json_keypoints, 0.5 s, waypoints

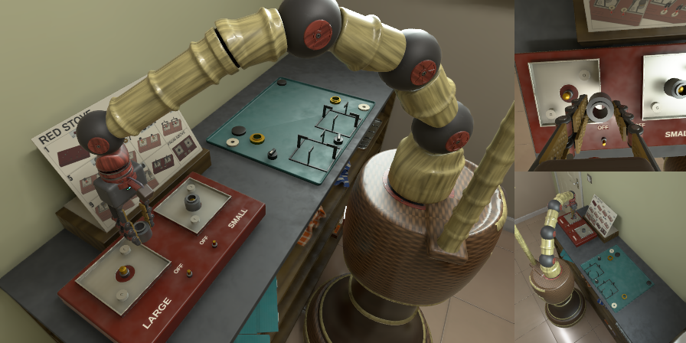R 669 365 171, -1 -1 -100, -26 -97 1, 42. Base. Camera 234 768 816, 24 -70 -67, -95 -31 -2
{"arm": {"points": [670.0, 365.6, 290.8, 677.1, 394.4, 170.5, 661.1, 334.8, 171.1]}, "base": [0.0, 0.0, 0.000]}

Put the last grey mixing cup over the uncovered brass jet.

{"arm": {"points": [692.3, 438.5, 262.8, 699.8, 465.9, 142.9, 685.0, 411.8, 142.7]}, "base": [0.6, 0.2, 0.000]}
